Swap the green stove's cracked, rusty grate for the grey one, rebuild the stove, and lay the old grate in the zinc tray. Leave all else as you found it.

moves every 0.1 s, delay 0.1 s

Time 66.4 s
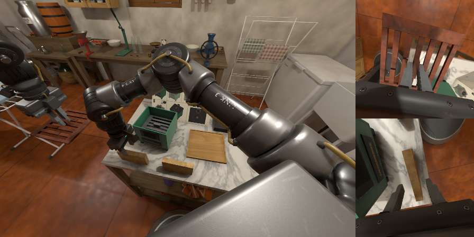C546 R439625321500600500481500402050e495531329 L385584327500600500520500598012e379502266 E477546

hold
L501497499
R501500500
hold
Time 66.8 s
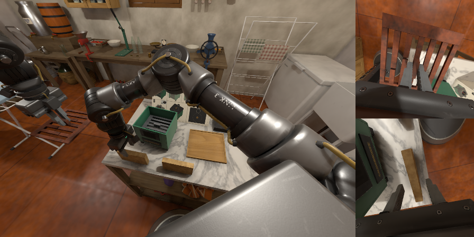C546 R439625321500600500481500402050e495531330 L385584327500600500520500598012e379502266 E477546

R501500500
R501500500
hold
R501500500
hold
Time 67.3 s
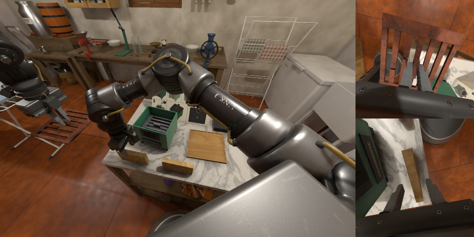C546 R439625321500600500481500402050e496531330 L385584327500600500520500598012e379502266 E477546

hold
R501506500
R501514500
R500520500
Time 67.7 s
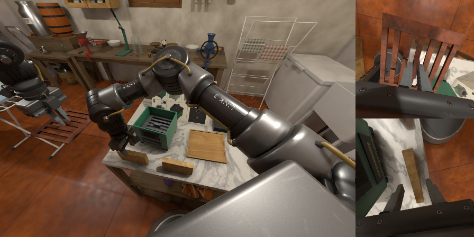C546 R440627321500600500481500402050e495532330 L385584327500600500520500598012e379502266 E477546

R500522500
R501519500
R501514499
R501507499
